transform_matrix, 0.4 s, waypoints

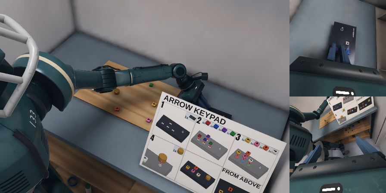R 343 -205 1179, -5 83 -55, 92 -17 -35, 110. L 499 617 840, 71 -12 -70, -17 -98 -1, 14. Base. Camera 490 -307 1852, -19 65 -73, 95 30 2
right matrix: 0.381 0.923 -0.055 0.343 0.525 -0.167 0.835 -0.205 0.761 -0.347 -0.548 1.179; gripper: 0.110
left matrix: 0.684 -0.174 0.708 0.499 -0.130 -0.985 -0.117 0.617 0.718 -0.012 -0.696 0.840; gripper: 0.014
base: 0.000 0.000 0.000

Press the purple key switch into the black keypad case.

right matrix: 0.381 0.923 -0.055 0.344 0.525 -0.167 0.835 -0.204 0.761 -0.347 -0.548 1.179
left matrix: 0.689 -0.175 0.703 0.499 -0.129 -0.985 -0.119 0.617 0.713 -0.009 -0.701 0.843; gripper: 0.000
